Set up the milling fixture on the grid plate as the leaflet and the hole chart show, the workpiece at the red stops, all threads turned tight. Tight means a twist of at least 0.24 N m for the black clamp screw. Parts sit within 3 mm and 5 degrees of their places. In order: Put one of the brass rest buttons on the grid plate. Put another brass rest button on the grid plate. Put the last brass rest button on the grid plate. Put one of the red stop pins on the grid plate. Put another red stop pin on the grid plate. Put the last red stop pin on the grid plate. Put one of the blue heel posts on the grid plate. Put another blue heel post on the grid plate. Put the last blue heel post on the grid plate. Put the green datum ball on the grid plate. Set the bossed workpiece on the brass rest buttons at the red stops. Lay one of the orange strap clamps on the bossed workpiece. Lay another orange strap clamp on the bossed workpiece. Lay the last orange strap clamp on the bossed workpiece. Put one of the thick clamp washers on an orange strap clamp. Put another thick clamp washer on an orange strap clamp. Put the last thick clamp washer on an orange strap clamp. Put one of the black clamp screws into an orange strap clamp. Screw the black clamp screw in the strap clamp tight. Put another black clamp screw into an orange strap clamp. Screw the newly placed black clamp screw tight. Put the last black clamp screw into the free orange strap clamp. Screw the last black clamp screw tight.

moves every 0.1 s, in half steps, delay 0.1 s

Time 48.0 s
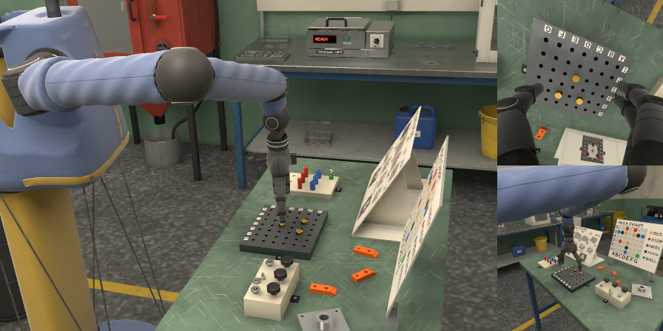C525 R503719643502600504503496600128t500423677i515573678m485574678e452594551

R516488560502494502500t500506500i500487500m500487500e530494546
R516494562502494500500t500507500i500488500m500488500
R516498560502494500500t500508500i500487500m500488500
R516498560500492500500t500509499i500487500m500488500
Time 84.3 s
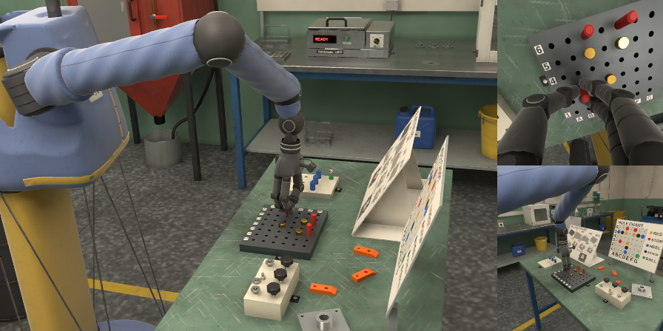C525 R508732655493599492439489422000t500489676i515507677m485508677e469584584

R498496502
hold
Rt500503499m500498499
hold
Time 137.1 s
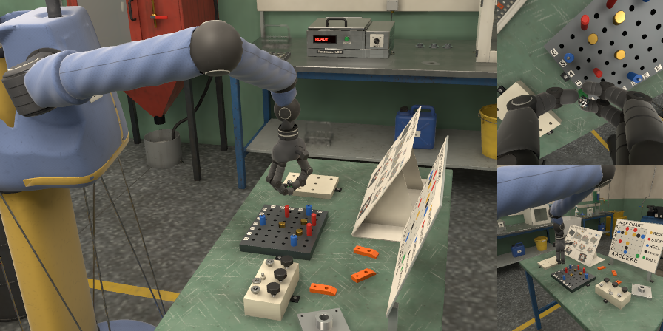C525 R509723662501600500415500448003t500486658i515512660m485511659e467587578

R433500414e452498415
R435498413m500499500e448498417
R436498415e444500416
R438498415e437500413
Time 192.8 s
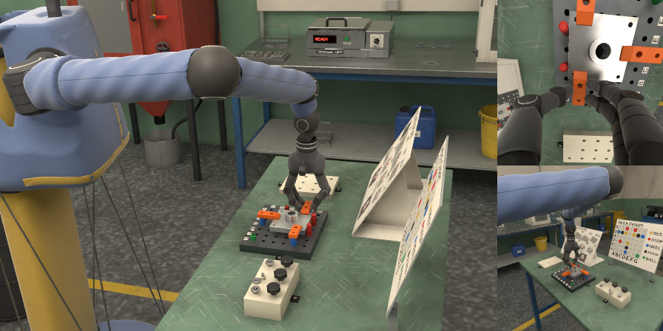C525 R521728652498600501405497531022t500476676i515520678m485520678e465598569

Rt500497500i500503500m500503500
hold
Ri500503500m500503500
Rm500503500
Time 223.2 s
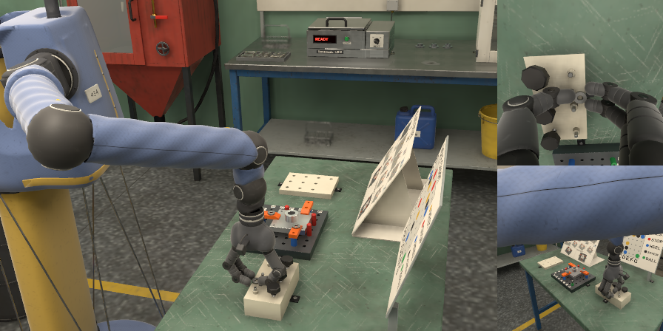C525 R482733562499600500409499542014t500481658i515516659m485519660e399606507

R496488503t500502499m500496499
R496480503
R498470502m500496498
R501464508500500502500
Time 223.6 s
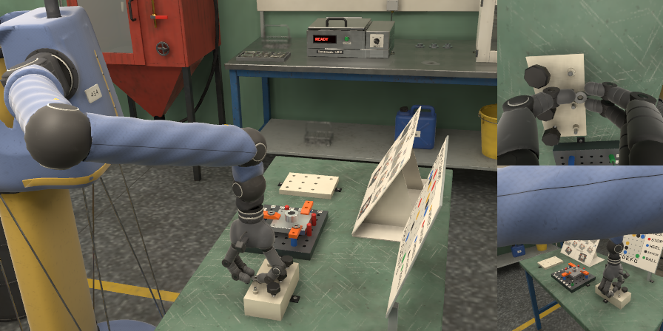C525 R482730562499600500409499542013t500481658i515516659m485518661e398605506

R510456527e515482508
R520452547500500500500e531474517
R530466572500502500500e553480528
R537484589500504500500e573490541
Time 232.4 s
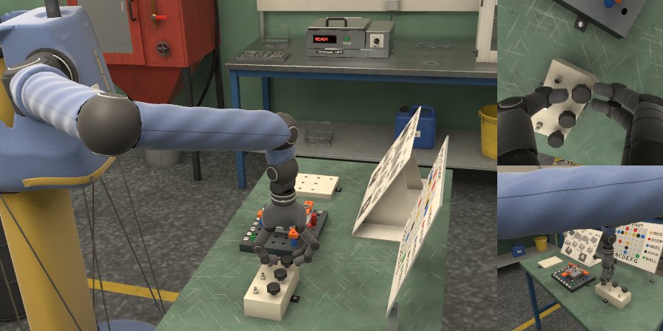C525 R502729577500600500600500507035t500471658i515528660m485528660e419606518

Rt500502499i500498499m500498499
Rt500501500i500499500m500499500
Ri500499500m500498500
Rt500502501i500498501m500497501
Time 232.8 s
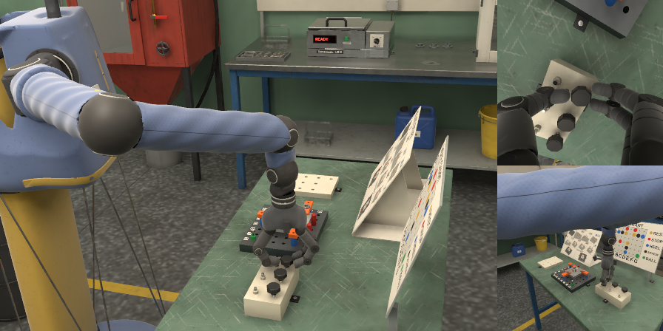C525 R502731577500600500600500507032t500473658i515527659m485527660e419605518

Rt500504500i500496500m500495500
Rt500504500i500496500m500495500
Rt500503500i500495500m500495500
Rt500498500i500500501m500499500
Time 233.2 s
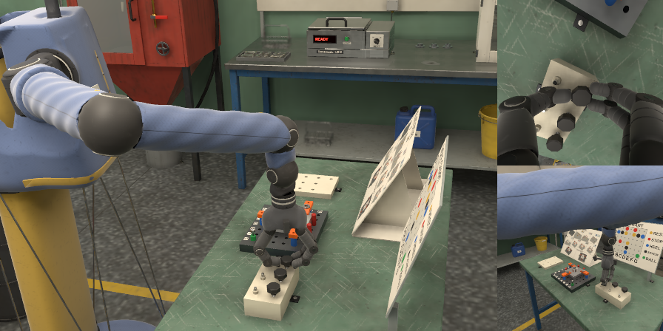C525 R502731577500600500600500507025t500476659i515523660m485522660e419605518

Rt500500499i500500499m500499499
R498498502t500502498i500499499m500498499
Rt500505497i500497498m500497498
Rt500504498
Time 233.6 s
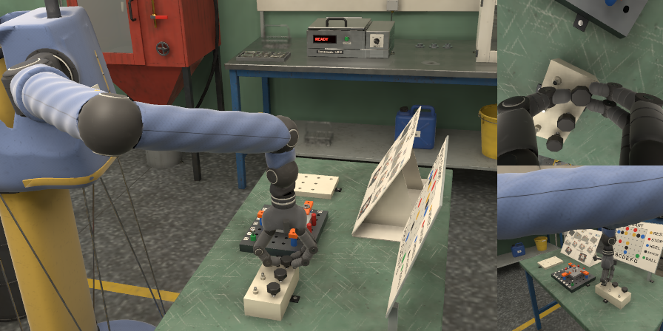C525 R502731577500600500600500507024t500475658i515523660m485521660e419605518

Rt500504499i500496499m500496499
hold
hold
R498482502500500498500t500504499
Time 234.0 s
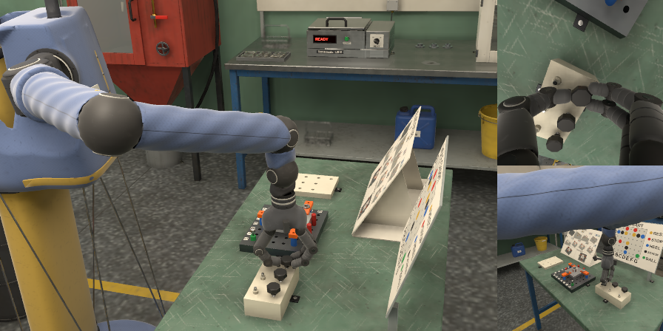C525 R502731577500600500600500507023t500476658i515522659m485520660e419605518

R498466502i500496499
R496450503
R497438505500498500500
R499432506500486500500e492468499
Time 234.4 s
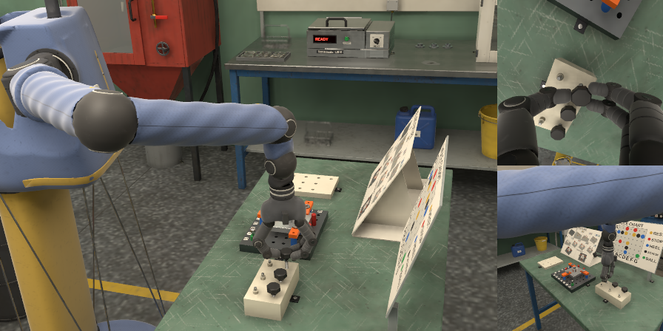C525 R502723577501600500600499507023t500476658i515522660m485520660e417603517

R499432506500470500500e497444509
R502442514500452500500e505438515
R504452522498440500500e511456516
R505464530498432500500e517470519
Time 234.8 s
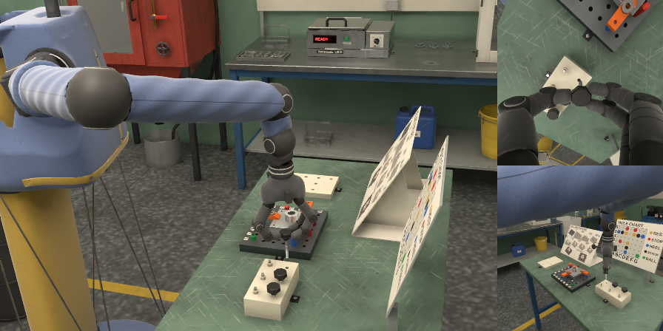C525 R502710579501600501594498534023t500476658i515522660m485520660e416592518

R508472537498428500500e522478521
R509482543498424502500e528482524
R509490545500424500500e531482527
R511494545500424500500
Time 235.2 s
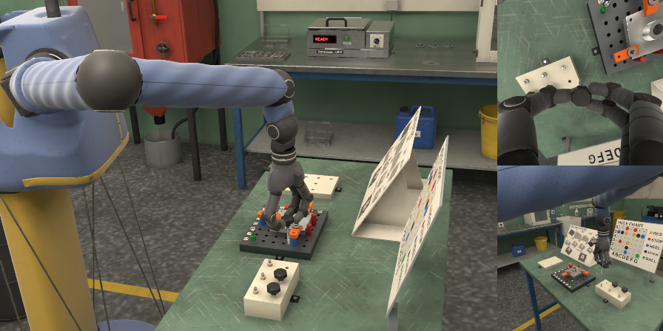C525 R504706586500600500562499579023t500476658i515522660m485520660e421586523

R509494543500424500500
R509496543500424500500
R509498541500424498500
R509498541500424498500
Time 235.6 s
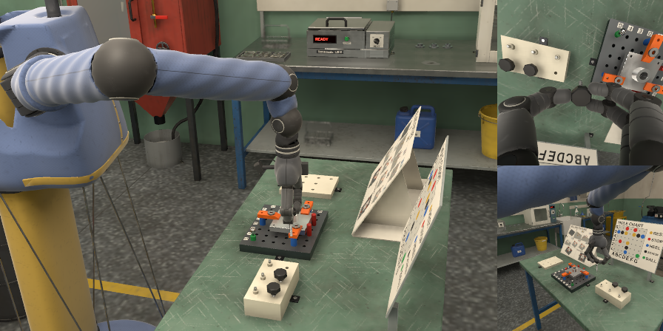C525 R507705596500600501501499600023t500476658i515522660m485520660e428582530

R507496541500424498500
R507496541498422498500
R508496539498424498500
R508496539500424500500e525486528
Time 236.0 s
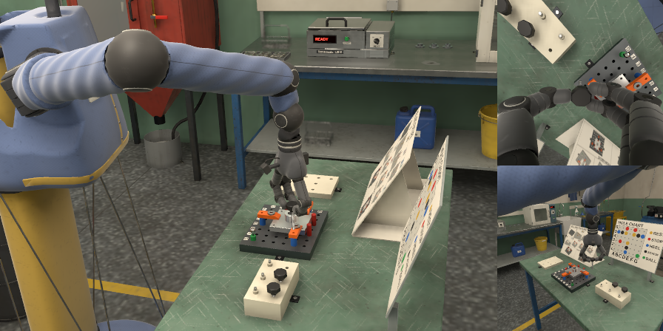C525 R509705604501600500452500588023t500476658i515522660m485520660e432580534

R508496539500424500500e523482531
R508496539500422498500e523484531
R508496537500424498500e521484529
R508496537500424498500e523486531
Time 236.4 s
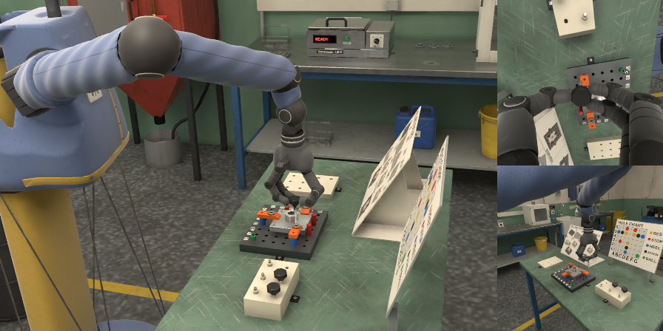C525 R511705612501600501411500546023t500476658i515522660m485520660e438576541

R508496539500424500500
R506496539500424500500
R506496538500424498500e520502525
R506496539500424498500
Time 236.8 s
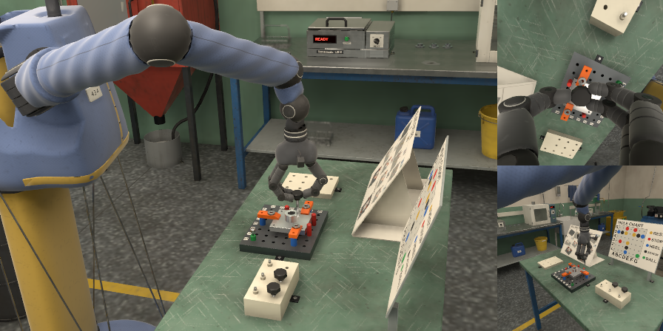C525 R513705620500600501400500490023t500476658i515522660m485520660e443572548

R508496539500422498500
R508496539500422498500e524510524
R506498539500424500500e524518520
R508498539500424500500e523506527
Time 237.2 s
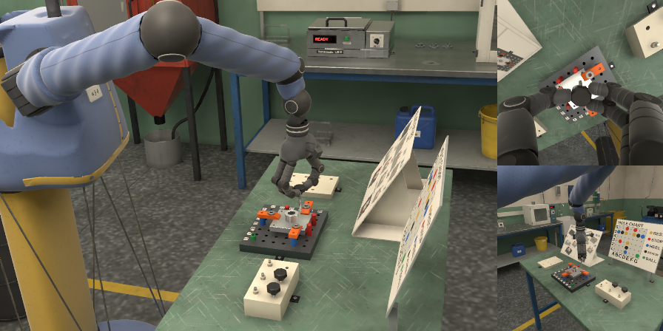C525 R515705628500600501423501436022t500476658i515522660m485520660e447571554

R511496541500424498500e523490539
R509494541500424498500
R507496543500422498500
R507496543498424500500
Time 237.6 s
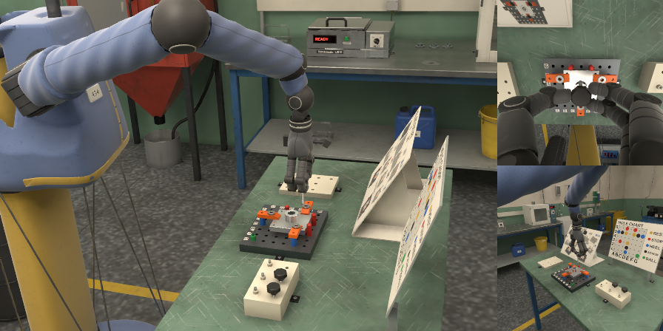C525 R518705636500600501471501404022t500476658i515522660m485520660e451569562

R509498543498424500500e526510534
R512496547500424498500e525516528
R511498545500424500500
R510500551500422500500
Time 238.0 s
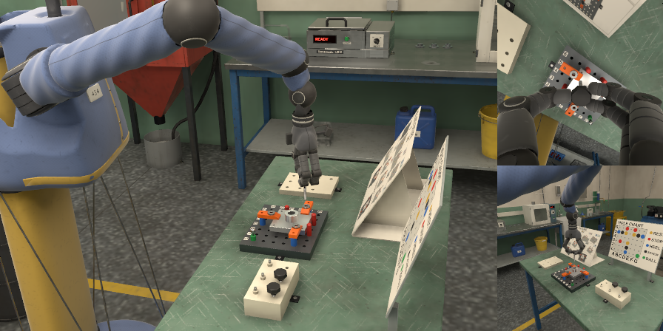C525 R520705645500600500528500404022t500476658i515522660m485520660e456569570

R511504553500422498500
R509512543500434498500
R504522528500454500500
R500520514500474500500
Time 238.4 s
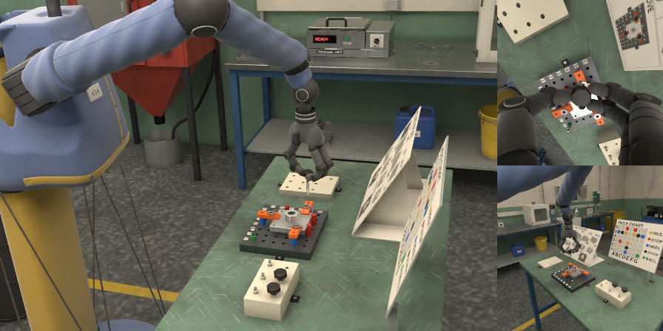C525 R523708655500600500573500432022t500476658i515522660m485520660e461566581

R499508504500490498500
hold
hold
R498496502500500500500
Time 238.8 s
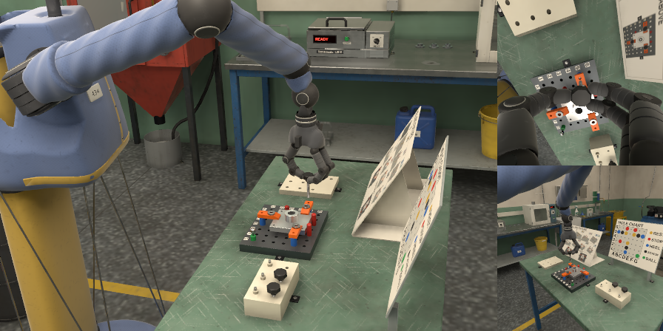C525 R523710656500600500578500438022t500476658i515522660m485520660e462567583

hold
hold
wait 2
R496496503
hold
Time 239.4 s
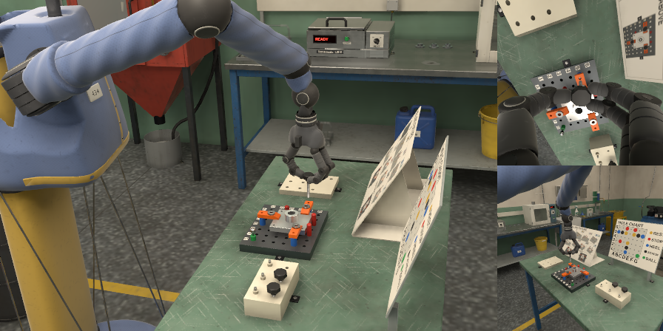C525 R523710656500600500578500438022t500476658i515522660m485520660e462567583

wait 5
R498498500
R497500496
R495502493
R495502493
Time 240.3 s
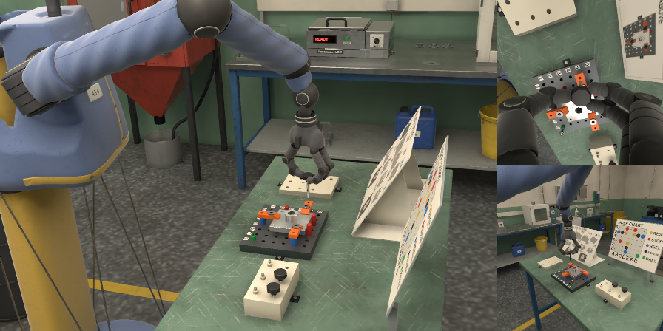C525 R523710655500600500578500438022t500476658i515522660m485520660e462567582

R495500493
R495500495
R495500495
R495502493
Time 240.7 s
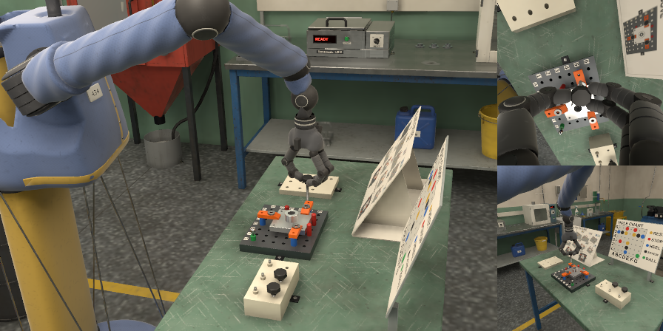C525 R522711653500600500578500438022t500476658i515522660m485520660e461567580

R495502493
R495500493
R495500493
R495502493
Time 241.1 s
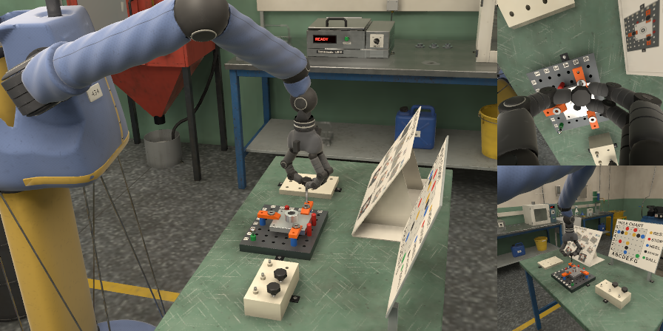C525 R521712651500600500578500438022t500476658i515522660m485520660e461568579

R495504495
R495506497
R498508500e502504502
R498508502
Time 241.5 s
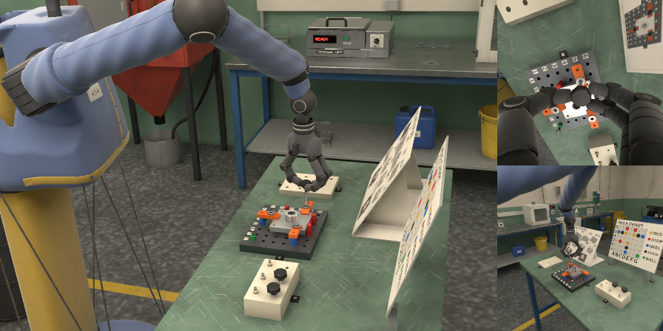C525 R520714649500600500578500438022t500476658i515522660m485520660e461568578

R498508502
R498508502500500498500
R498508502
R498506502
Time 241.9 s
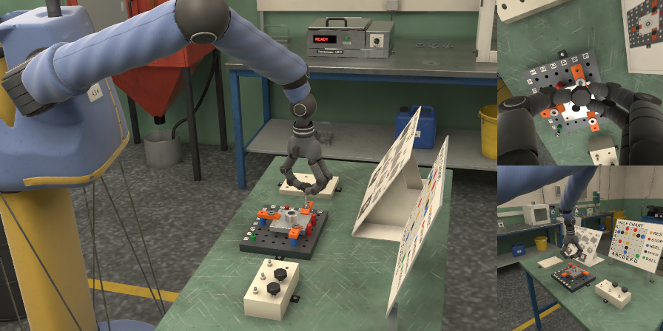C525 R520716649500600500578500438022t500476658i515522660m485520660e461569578

R498506502
R498508502
R498508502
R498508502
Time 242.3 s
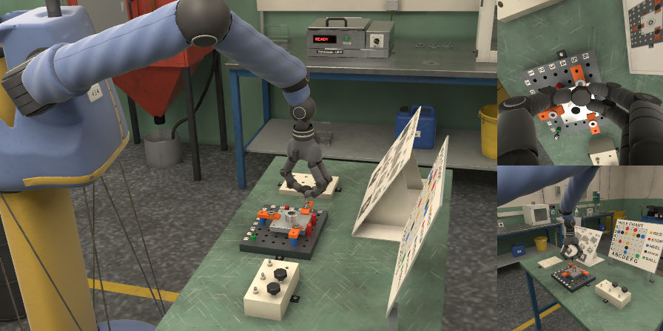C525 R520718649501600500578499438022t500476658i515522660m485520660e462571578

R496508503
R496508503
R498508502
R498508502
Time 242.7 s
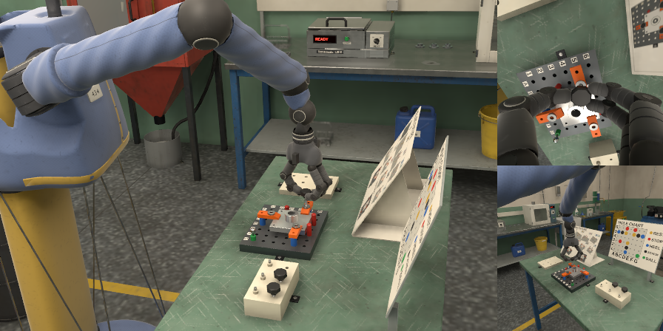C525 R520721649501600500578499438022t500476658i515522660m485520660e462572579

R498508502
R498508502
R498508502
R498508500t500504499i500496498m500496498
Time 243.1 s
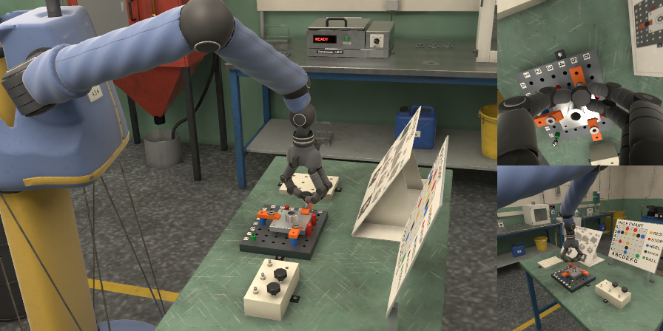C525 R520723650501600500578499438022t500476658i515522660m485520660e463574579

R498508500
R498508502
R498508502
R498508502
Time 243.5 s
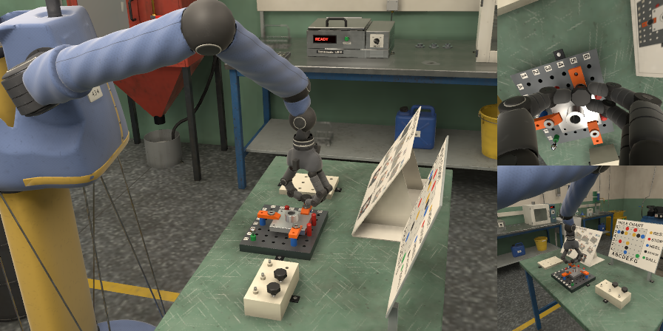C525 R520726649501600500578499438022t500476659i515521660m485520660e464576579

R498506502
R498496502
hold
hold
